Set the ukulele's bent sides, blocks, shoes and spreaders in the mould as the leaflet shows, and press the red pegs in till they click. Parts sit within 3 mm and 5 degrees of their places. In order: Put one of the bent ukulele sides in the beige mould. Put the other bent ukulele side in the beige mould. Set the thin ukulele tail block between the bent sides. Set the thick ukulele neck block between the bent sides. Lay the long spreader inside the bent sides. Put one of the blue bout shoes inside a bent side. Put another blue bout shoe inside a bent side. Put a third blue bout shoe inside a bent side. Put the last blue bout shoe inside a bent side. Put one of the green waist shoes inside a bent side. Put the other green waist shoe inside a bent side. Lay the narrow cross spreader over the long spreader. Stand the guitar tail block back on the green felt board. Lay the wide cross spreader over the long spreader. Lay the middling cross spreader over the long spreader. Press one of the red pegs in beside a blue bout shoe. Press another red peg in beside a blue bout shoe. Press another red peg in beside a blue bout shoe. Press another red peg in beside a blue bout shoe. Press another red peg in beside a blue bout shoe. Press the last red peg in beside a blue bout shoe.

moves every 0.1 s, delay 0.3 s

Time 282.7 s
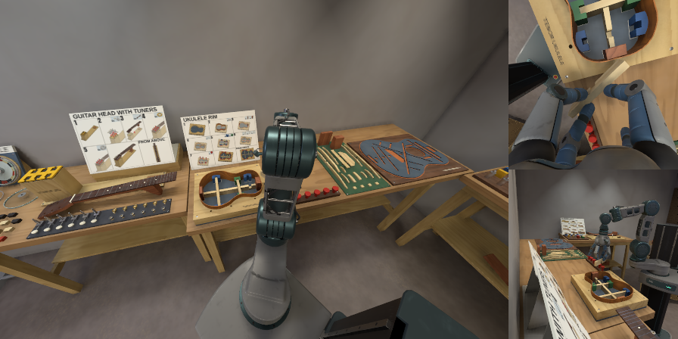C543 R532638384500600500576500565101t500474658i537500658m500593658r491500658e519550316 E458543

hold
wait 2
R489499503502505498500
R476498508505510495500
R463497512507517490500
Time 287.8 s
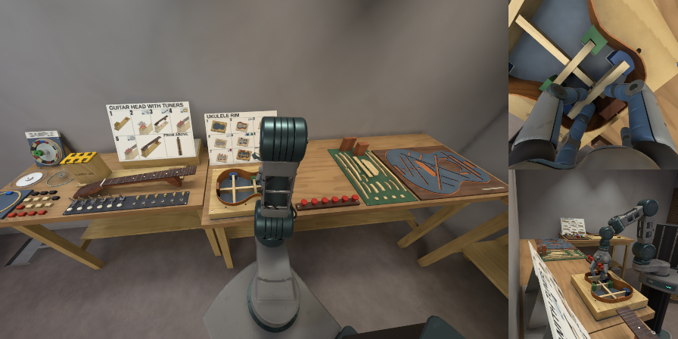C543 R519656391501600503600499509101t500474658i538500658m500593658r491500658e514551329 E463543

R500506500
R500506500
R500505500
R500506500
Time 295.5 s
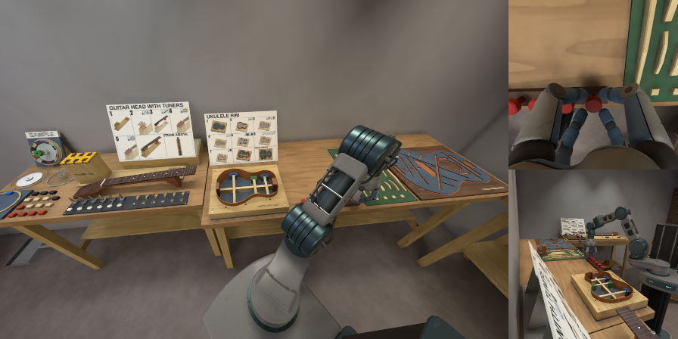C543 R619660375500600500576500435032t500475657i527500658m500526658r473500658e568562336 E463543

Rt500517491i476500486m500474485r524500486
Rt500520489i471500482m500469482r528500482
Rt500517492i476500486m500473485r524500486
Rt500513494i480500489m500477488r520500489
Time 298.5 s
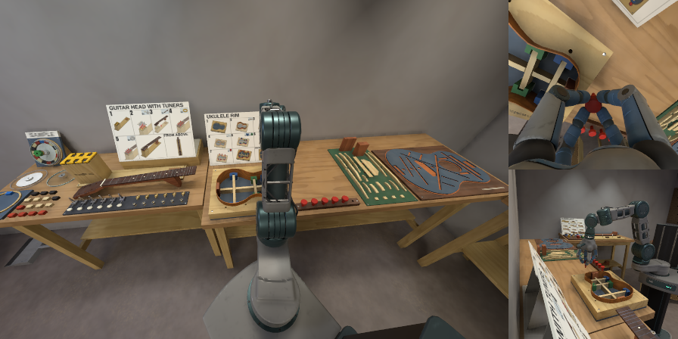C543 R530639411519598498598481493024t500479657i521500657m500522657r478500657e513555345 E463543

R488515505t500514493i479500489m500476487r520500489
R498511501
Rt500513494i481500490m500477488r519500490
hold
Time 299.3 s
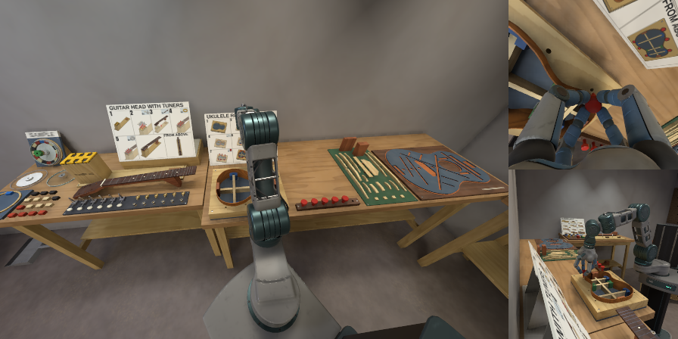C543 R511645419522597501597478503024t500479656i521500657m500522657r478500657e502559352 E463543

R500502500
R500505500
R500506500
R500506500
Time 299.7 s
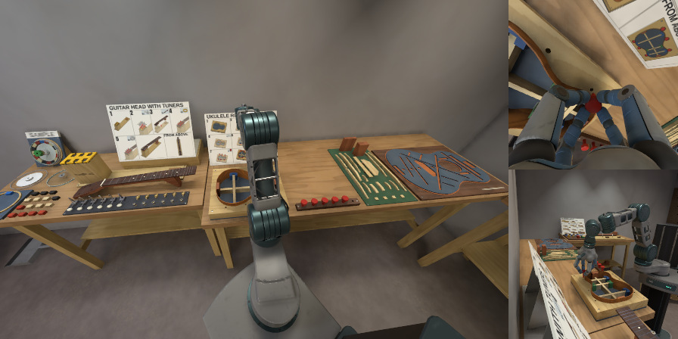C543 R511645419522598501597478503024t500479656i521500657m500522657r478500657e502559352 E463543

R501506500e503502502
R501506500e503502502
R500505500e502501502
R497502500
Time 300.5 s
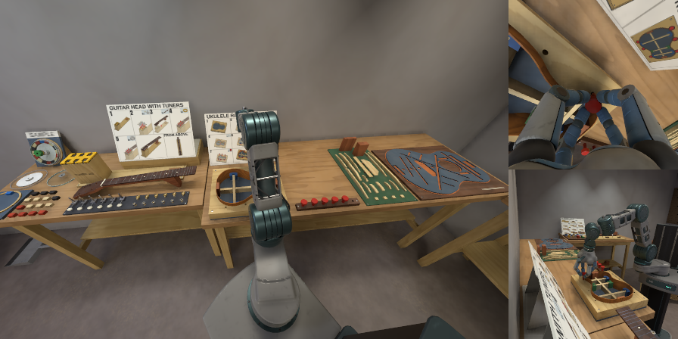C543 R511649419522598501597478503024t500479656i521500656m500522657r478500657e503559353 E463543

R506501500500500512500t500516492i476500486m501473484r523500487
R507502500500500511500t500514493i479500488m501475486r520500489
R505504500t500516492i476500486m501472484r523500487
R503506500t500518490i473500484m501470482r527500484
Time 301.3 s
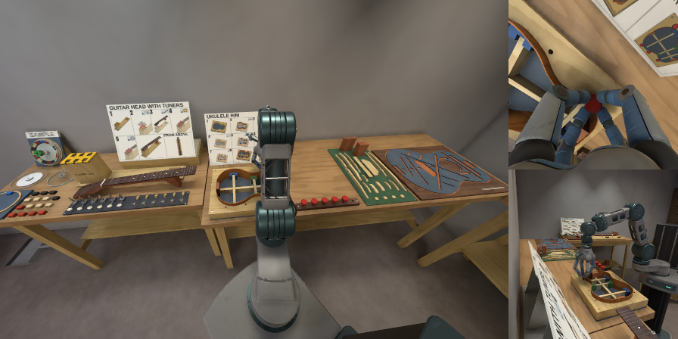C543 R513651419501600500600499503023t500480656i521500656m500522657r479500656e514558352 E463543

R500510500
R500511500
R500508500i470500481m501467479
Rt500521488i469500480r531500480
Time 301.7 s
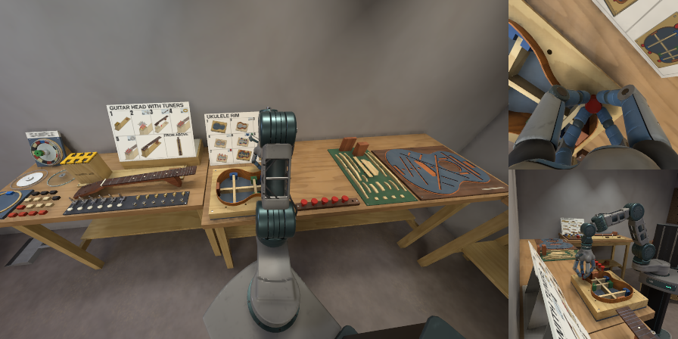C543 R513652419500600501600500503023t500480656i521500656m500522657r479500656e514558352 E463543

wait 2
R501504499t500512494i482500490m500480490r518500490
R501500498t500501499i498500499m500498499r502500499
R501499498t500498500i502500500m500502500r498500500
Rt500497500i503500500m500504500r496500500
R501498499t500494500i506500500m500506500r494500500
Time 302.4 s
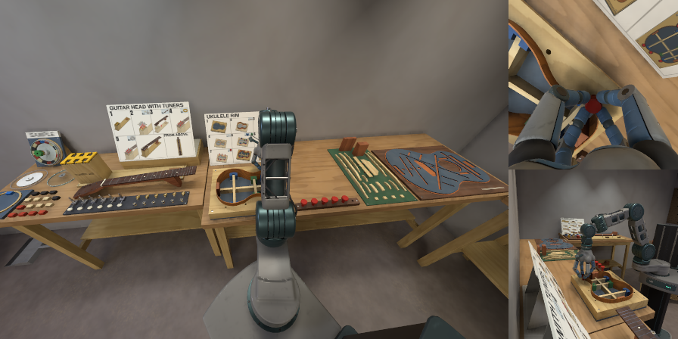C543 R513653419500600501600500503023t500480656i521500656m500522657r479500656e514558353 E463543

R501495500t500493501i506500500m500506500r494500501
R500491500i505500500
R500488500r497500501
R500486500
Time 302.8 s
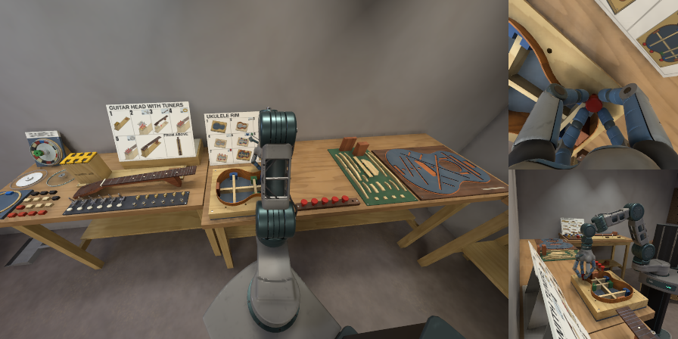C543 R513652418500600500600500503032t500475656i526500657m500526657r475500656e514558352 E463543

R502484499
R511482495500502500500
R523482489500504500500
R539489481500507500500
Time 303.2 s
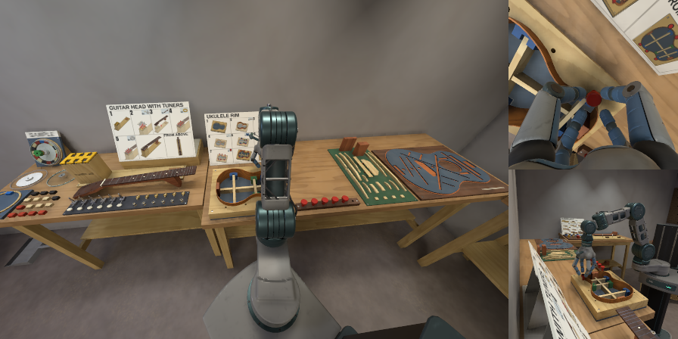C543 R513647418500600500600500503041t500470657i531500657m500530657r470500657e514557350 E463543

R552497475500510500500
R558502471500512500500
R558503470500513500500e525495480
R557504471499514500500
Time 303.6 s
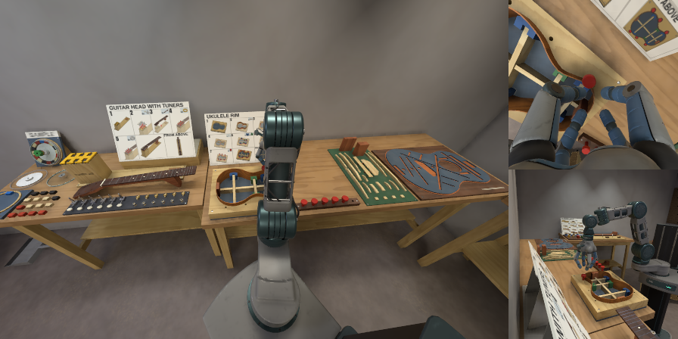C543 R523641414500600501600500498041t500470657i531500657m500530657r470500657e518555344 E463543

R558504471499515500500
R558503471499516500500
R558503471500516499500
R558504471500515499500
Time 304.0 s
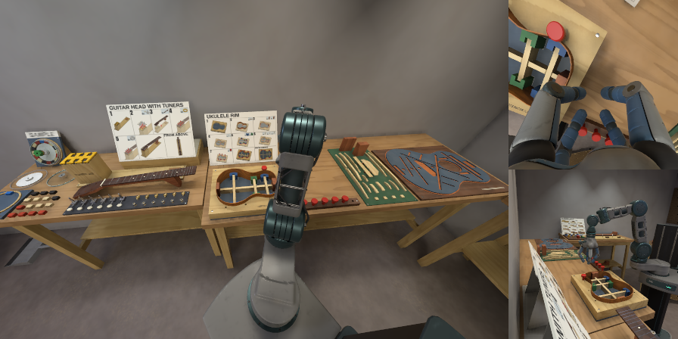C543 R547642402500600501598500479041t500470657i531500657m500530657r470500657e528552336 E463543

R558504471499515500500
R558503471499515500500
R558503471500514500500
R555504472500512499500
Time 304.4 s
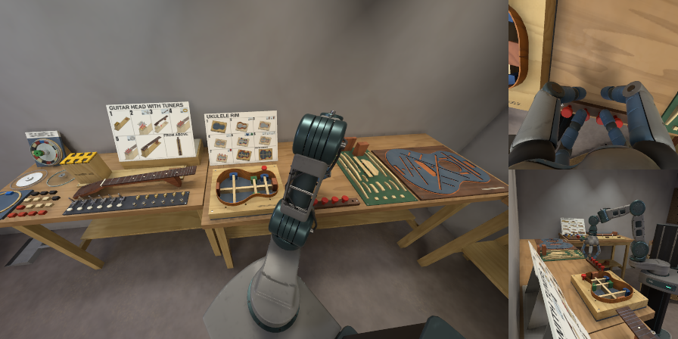C543 R571644389500600501591500458041t500470657i531500657m500530657r470500657e536552331 E463543

R551505474500510499500
R540508481500507499500
R526509487500504500500
R512506494
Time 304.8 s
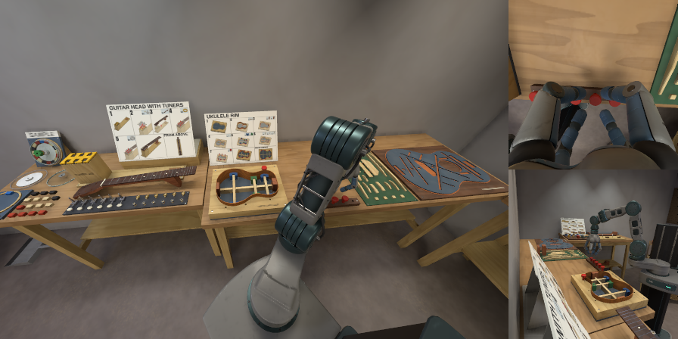C543 R595645377500600500580500440041t500470657i531500657m500530657r470500657e548553329 E463543

R504502498
R500500500500500499500
hold
hold
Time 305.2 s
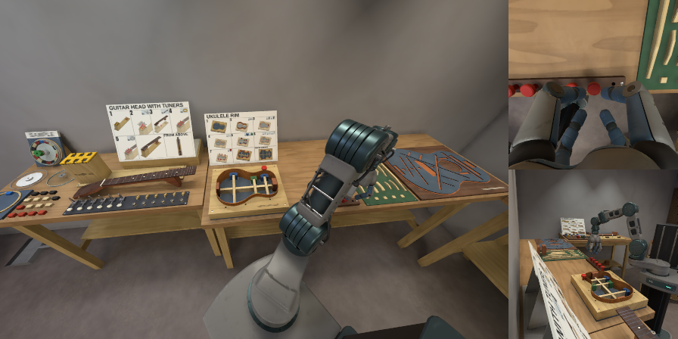C543 R607648371499600500576501435041t500470657i531500657m500530657r470500657e556555329 E463543

hold
R499507505
R498514508
R498520508
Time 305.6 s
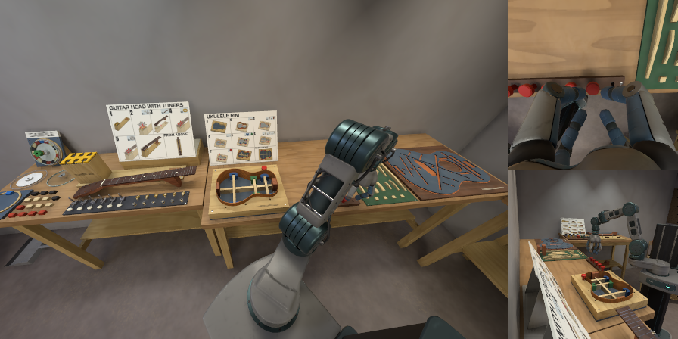C543 R607648371500600500576500435041t500470657i531500657m500530657r470500657e556555329 E463543

R499522504
R500520501
R500514500e507503502
R500507500500500500500e505501500
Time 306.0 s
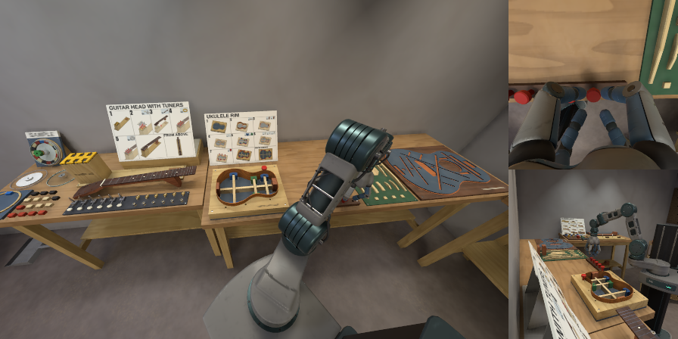C543 R607653373500600500576500435041t500470657i531500657m500530657r470500657e557556331 E463543

R500502499
hold
hold
hold
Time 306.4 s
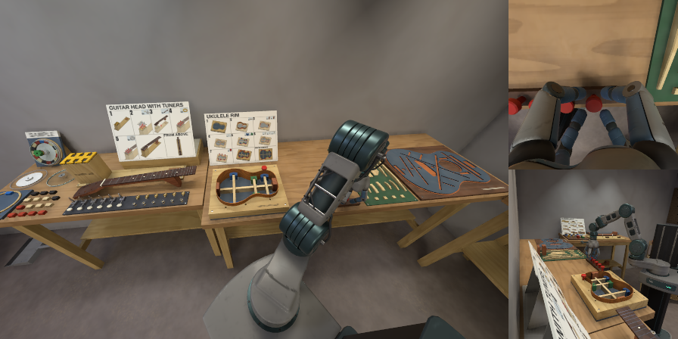C543 R607660374500600500576500435041t500470657i531500657m500530657r470500657e560557333 E463543

Rt500510500i490500500m500490500r505500500
R500500500
Rt500505500m500496500r505500500
Ri499500500r505500500
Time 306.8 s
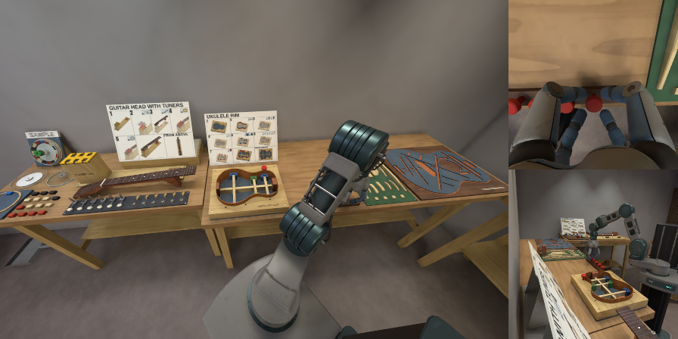C543 R607660374500600500576500435041t500470657i531500657m500530657r470500657e560557333 E463543

Ri502500500r505500500
Rt500509496i487500494m500486494r512500494
Rt500516492i476500488m500475488r521500488
Rt500514493i478500489m500478489r519500489
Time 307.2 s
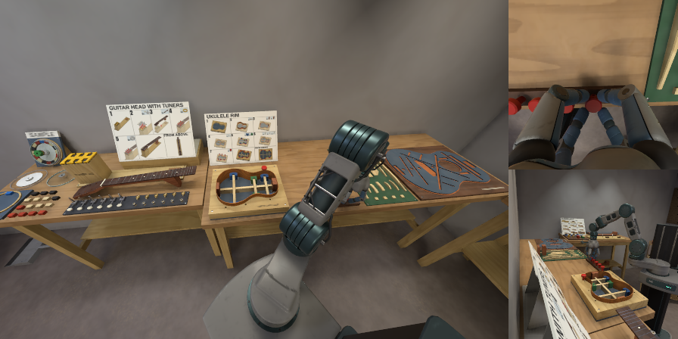C543 R607660374500600500576500435029t500477657i524500657m500525657r476500658e560557333 E463543

Rt500515493i477500488m500476488r521500489
Ri476500487m500476487r521500488
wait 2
R500487500
R499474500
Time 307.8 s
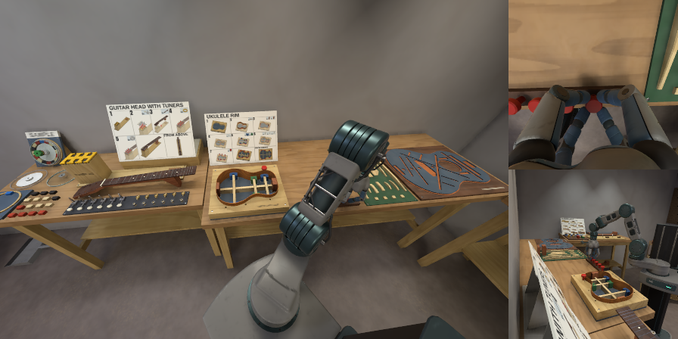C543 R607660374500600500576500435024t500480656i522500656m500522657r479500656e560557333 E463543

R492460502500499500500
R483454505499496499500t500516492i474500486m500473485r523500487
R465462511499493499500t500518490i471500483m500470482r526500484
R448477516498490499500t500520489i468500481m500467480r529500482
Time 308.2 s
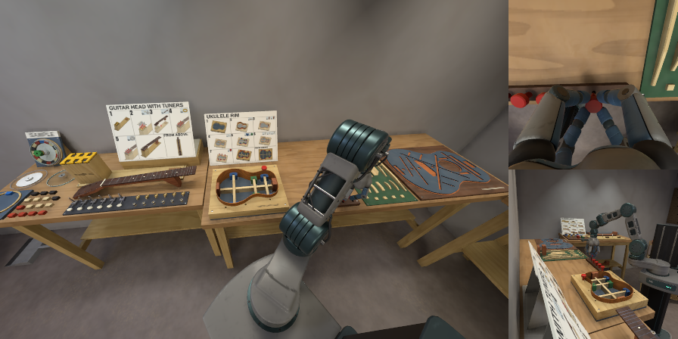C543 R606653374500600500576500435024t500480656i522500656m500522657r479500656e558556332 E463543

R438490519498488499500
R436497519498487498500t500518491i471500483m500470483r526500485
R437500519498487498500t500516492i474500485m500473485r523500487e470497497
R436500519498486498500t500514493i477500487m499476487r520500489
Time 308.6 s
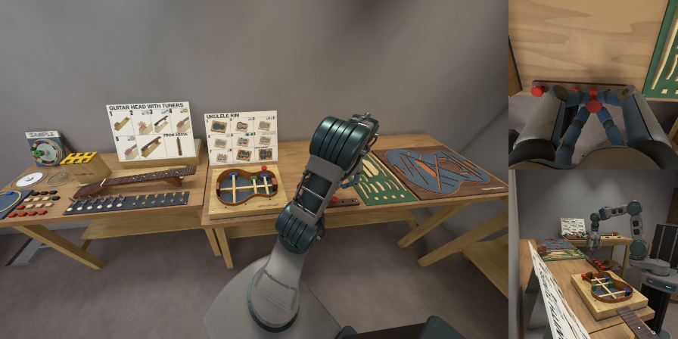C543 R590639379502600499583498444023t500480656i521500656m500522657r479500656e545552328 E463543

R437500519499485498500
R436500519499484498500m499476487
R436500518499484497500
R437500518499484497500
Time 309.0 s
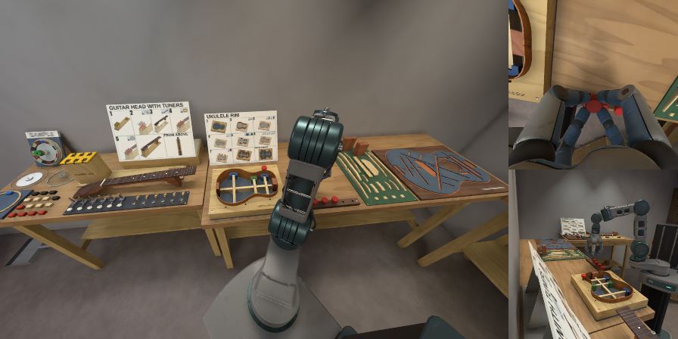C543 R564639387506600497592493461023t500480656i521500657m500522657r479500656e531551327 E463543

R437500519499483497500
R437500519499483498500
R437500519500484498500
R437500518501484497500
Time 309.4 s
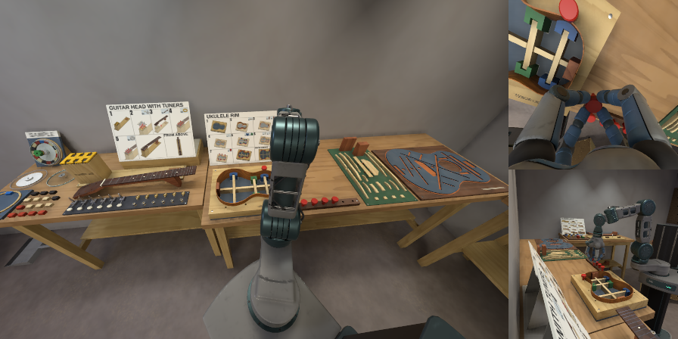C543 R537639394511599498598489484023t500480656i521500657m500522657r479500656e520550328 E463543

R437500518501484497500
R437500518500484497500
R437501518500485497500
R436501518501486498500
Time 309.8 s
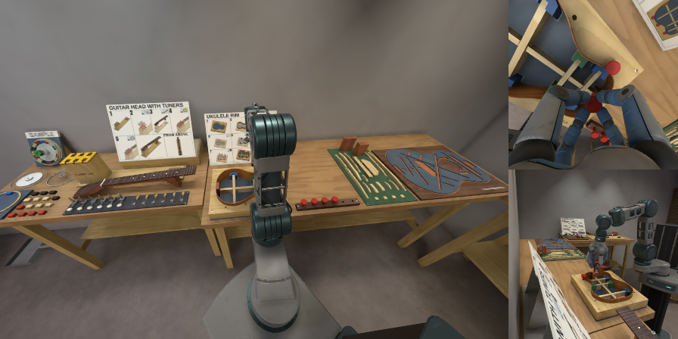C543 R511639402516599501598484508023t500480656i521500657m500522657r479500656e509551334 E463543

R436500518502487498500m499475486
R438501518502488498500t500515493i475500486m499474485r521500488
R442504517501489498500t500517491i472500483m499471483r525500486
R449508515501491499500t500519490i469500481m499468480r528500484
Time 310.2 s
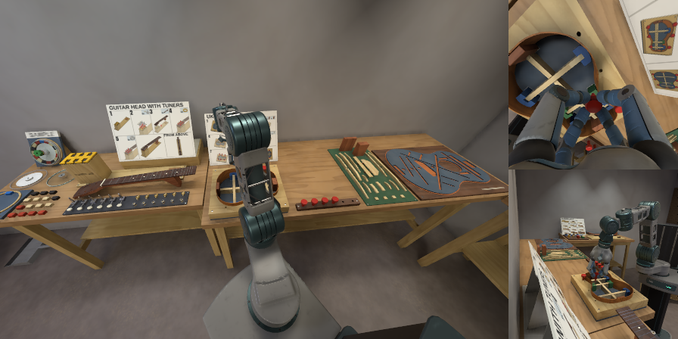C543 R484639410519598505594481528023t500480656i521500657m500522657r479500656e495555341 E463543

R467513509501495499500t500520489i468500480m499467479r529500483
R486516504501498500500m499467479
R497511502m499467479r528500483
R501505501t500518491i471500483m499470482r525500486
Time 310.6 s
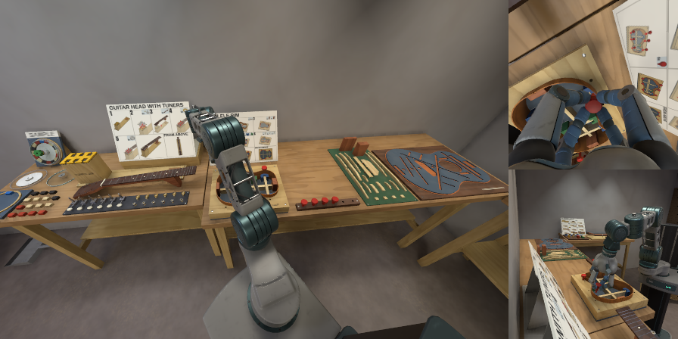C543 R462641417520598509589478541023t500480656i521500656m500522657r479500656e479562349 E463543

Rt500517492i473500484m498472483r523500487
Rt500513494i477500488m498476487r519500490
Rm498476487
Rm498476487
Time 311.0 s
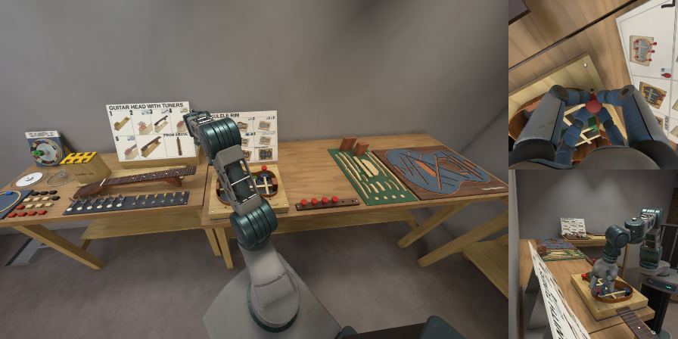C543 R460645418520598509588478542023t500480656i521500656m500522657r479500656e476564351 E463543

Ri477500488m498476488r518500491
R500502500m498476488
R501504501i478500488m498477487
R501506501m498477487
R501506501m498477487
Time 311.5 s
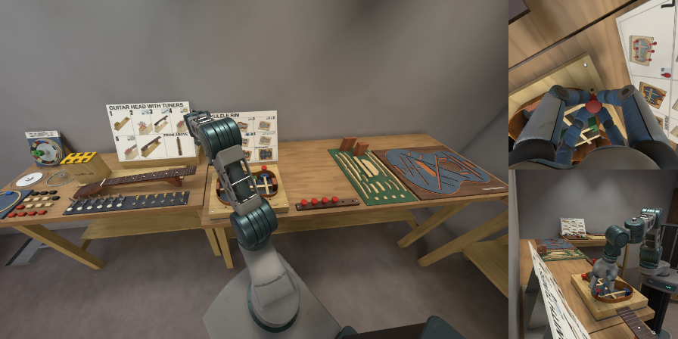C543 R460645418520598510588478542024t500480656i522500657m500522657r479500656e476563350 E463543

R500505500m498477487r517500491
R500505500501500500500m498477487
R499504500m498477487
R497502499500500501500m498477487e504501502
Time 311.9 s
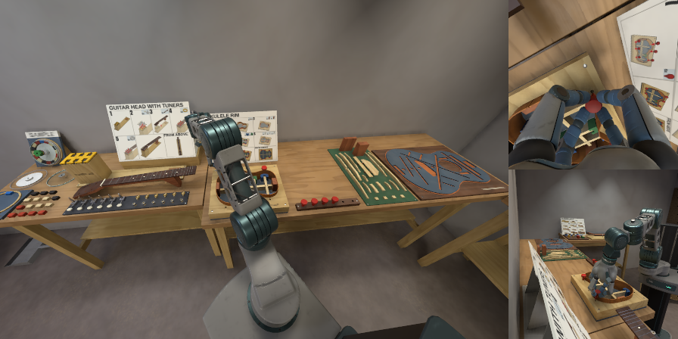C543 R460648418520598509588478542024t500480656i522500657m500522657r479500656e476564351 E463543

R497502499498499503500i477500487m498475486r519500490
R501502501497500507500t500516492i474500485m498472484r522500488
R504500502495500510500t500513494i478500488m498477487r517500491
R506501502494500511500m498477488
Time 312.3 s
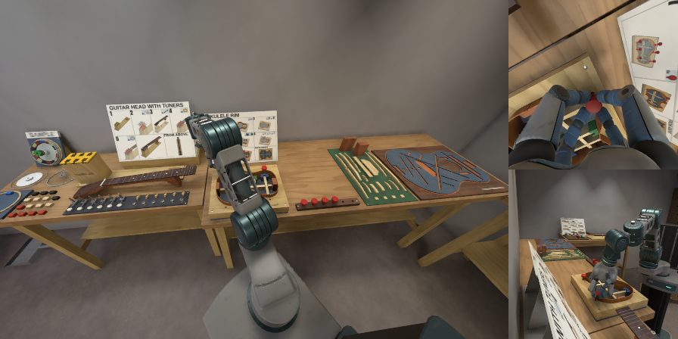C543 R459649418520598510588478541024t500480656i522500657m500522657r479500656e477564352 E463543

R506502503495500511500t500515493i475500486m498474486r520500490
R505502502496500509500t499517491i472500483m498471483r523500487
R504504502497500506500t499519490i470500481m498469481r526500485
R502506501m498469481
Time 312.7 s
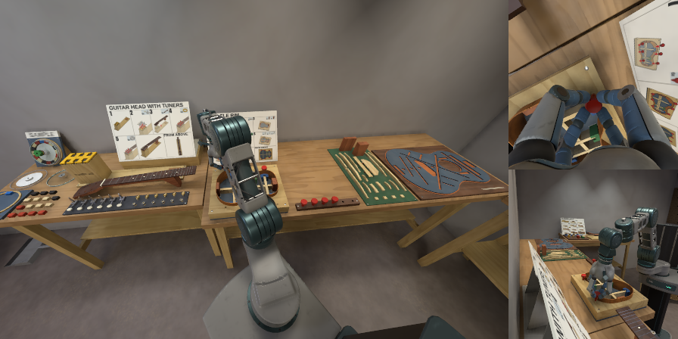C543 R460649418509600504590490542024t500480656i521500657m500522657r479500656e484563353 E463543

R501507500m497469480
R501507500i470500481m497468480
R501508500m497468480
R500510500i469500481m497468480r527500485
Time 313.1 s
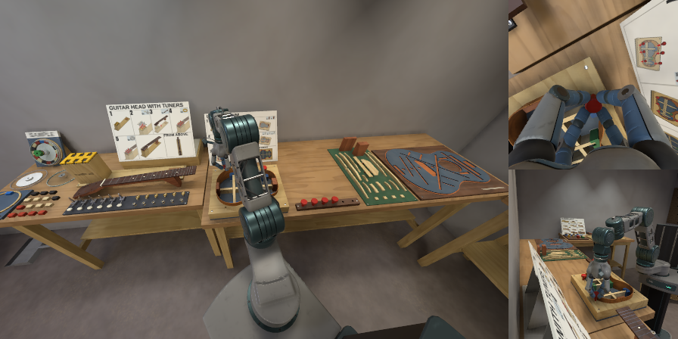C543 R461650419500600500590500543023t500480656i521500656m500522657r479500656e489563356 E463543

R500511500t499520490m497468480
R500512500t499520489m497468479r527500484
Rm500469481r529500482
hold
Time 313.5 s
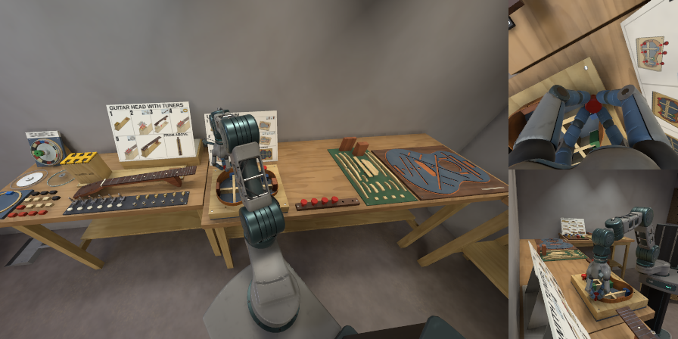C543 R461652419499600501590500543023t500480656i521500656m500522656r479500656e489563356 E463543

hold
R501504499t500515492i477500487m500476487r522500488
R501500499500500499500t500504498i493500497m500493497r507500497
R501499499t500499500i501500500m500501500r499500500
Rt500497500i503500500m500503500r497500500
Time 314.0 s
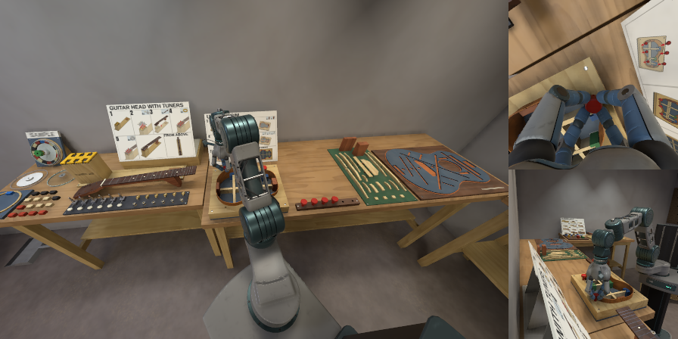C543 R461652419499600501590500543023t500480656i521500656m500522656r479500656e489563356 E463543

R501498499t500495500i505500500m500505500r495500500
R501495500t500492500i506500500m500507500r492500500
R500491500t500493501i506500501m500505501r494500501
R500488500t500496501i503500501
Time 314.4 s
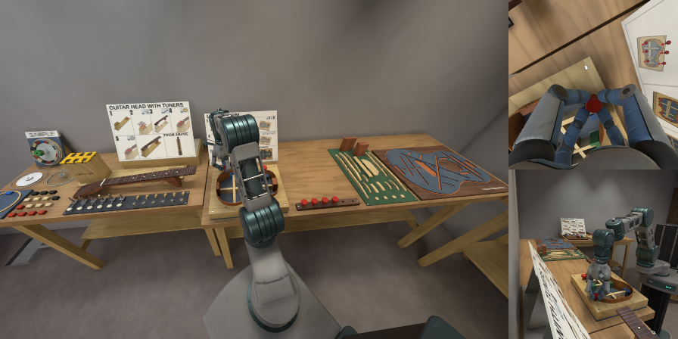C543 R462652419500600501590499543028t500477656i524500657m500524657r477500657e489563355 E463543

R500486500
R501484499
R509482495500502500500
R519482490500504500500
